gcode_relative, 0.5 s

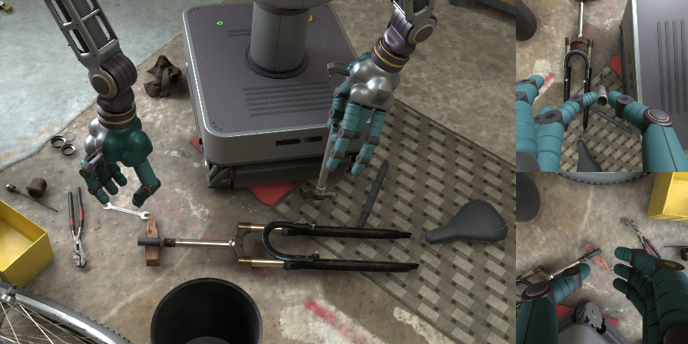R 466 -497 272, 10 -4 -99, -62 -78 -3, 47, tips 0 -39 232, 37 37 235, 0 37 235, -37 37 234. L 422 54 374, -2 -33 -94, -100 10 -1, 16, tips 0 24 231, 37 -125 231, 0 -20 234, -37 -124 232. Camera 1372 -421 1402, -62 18 -76, 20 98 7

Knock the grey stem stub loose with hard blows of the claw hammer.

T1 G91 G1 X1.0 Y-1.0 Z0.6 A5.5 B0.1 C-44.0 S47.4
T2 G91 G1 X-0.5 Y-3.4 Z55.2 A0.0 B0.0 C0.0 S1.1
